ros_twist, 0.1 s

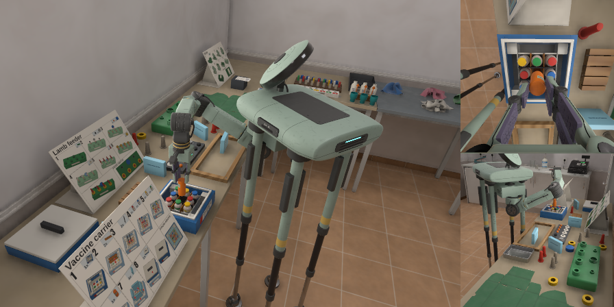R 158 454 173, 0 0 -100, 77 63 0, 29. Base. Camera -791 899 949, 69 -49 -53, -54 -84 7

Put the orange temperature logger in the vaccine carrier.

twist: {linear: {x: 0.008, y: -0.004, z: -0.082}, angular: {x: 0.00, y: 0.00, z: 0.00}}
gripper: {position: 0.024}
cmd_vel: {linear: {x: 0.000, y: 0.000}, angular: {z: 0.00}}
